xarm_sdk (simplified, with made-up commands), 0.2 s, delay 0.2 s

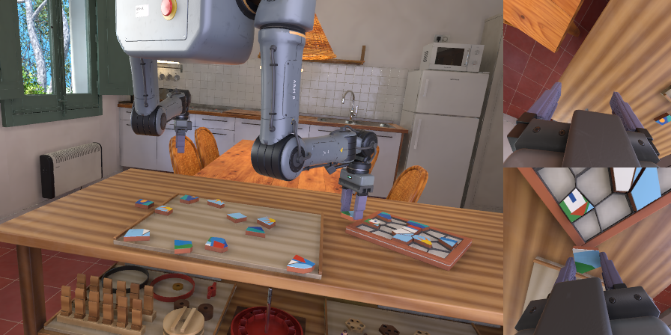R 407 -285 73, 0 0 -100, -43 -90 0, 47. L 389 495 133, 0 0 -100, -57 -82 0, 94. Base. Camera -558 -682 423, 75 62 -23, 65 -76 7
right.set_servo_cartesian([407.1, -285.4, 72.8, 179.8, 0.1, -25.3])
right.set_gripper_position(424)
left.set_servo_cartesian([389.1, 494.8, 132.8, 179.8, -0.1, -34.5])
left.set_gripper_position(850)
base.move(0.0, 0.0, 0.0)

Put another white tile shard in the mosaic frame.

right.set_servo_cartesian([433.1, -308.7, 73.5, 179.9, 0.1, -42.8])
right.set_gripper_position(390)
left.set_servo_cartesian([388.9, 494.7, 132.8, 179.8, -0.1, -34.5])
base.move(0.0, -0.1, 0.0)
